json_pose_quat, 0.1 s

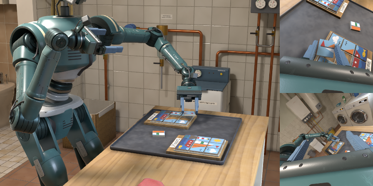R 376 -144 1218, 32 94 -10, 85 -33 -40, 110. L 464 303 863, 41 -68 -61, -86 -51 0, 50. Base. Camera 1295 -1336 1426, -54 80 -26, 83 56 0
{"right": {"position": [0.376, -0.144, 1.218], "rotation": [0.495, -0.679, -0.299, -0.452], "gripper": 0.110}, "left": {"position": [0.464, 0.303, 0.863], "rotation": [0.220, 0.780, -0.441, 0.386], "gripper": 0.050}, "base": [0.000, 0.000, 0.000]}

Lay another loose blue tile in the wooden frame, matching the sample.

{"right": {"position": [0.376, -0.145, 1.218]}, "left": {"position": [0.453, 0.296, 0.860], "rotation": [0.255, 0.730, -0.533, 0.342], "gripper": 0.048}}
